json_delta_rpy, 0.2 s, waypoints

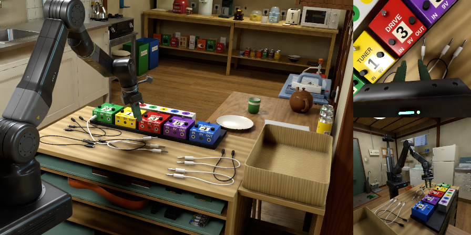R 665 30 97, 23 -11 -97, -45 -89 0, 28. Base. Camera -536 -970 720, 77 52 -37, 57 -82 5

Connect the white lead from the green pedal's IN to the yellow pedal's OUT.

{"arm": {"position": {"x": 6.1, "y": -35.1, "z": -22.8}, "rotation": {"roll": -0.2, "pitch": 0.0, "yaw": -7.5}}, "base": {"forward": 0.2, "left": -0.1, "turn_left": 0.0}}
